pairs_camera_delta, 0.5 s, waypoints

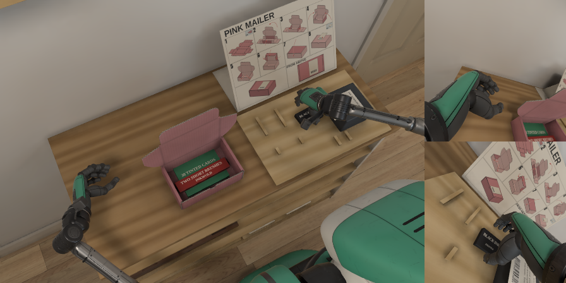R 318 -98 1333, 14 36 92, -51 -77 38, 72, tips 15 3 124, 21 90 126, 4 90 125, -13 91 122, -27 90 109. L -284 92 1106, 63 -30 72, 68 66 -32, 28, tips 15 -25 124, 21 -68 125, 4 -69 125, -12 -69 122, -27 -71 109. Base. Camera 2004, 1 -44 -90

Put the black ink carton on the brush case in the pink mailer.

R: position x=+0 y=+13 z=+31 rotation rx=+0.0 ry=+0.4 rz=+0.7 grip=-1 thumb thumb_x=+0 thumb_y=+0 thumb_z=+0 index index_x=+0 index_y=+0 index_z=+0 middle middle_x=+0 middle_y=+0 middle_z=+0 ring ring_x=+0 ring_y=+0 ring_z=+0 little little_x=+0 little_y=+2 little_z=-1 | L: position x=+0 y=+0 z=+0 grip=+1 thumb thumb_x=+0 thumb_y=+0 thumb_z=+0 index index_x=+0 index_y=+0 index_z=+0 middle middle_x=+0 middle_y=+1 middle_z=+0 ring ring_x=+0 ring_y=+0 ring_z=+0 little little_x=-1 little_y=+0 little_z=+0 | base forward=+0 left=+0 turn_left=+0.0
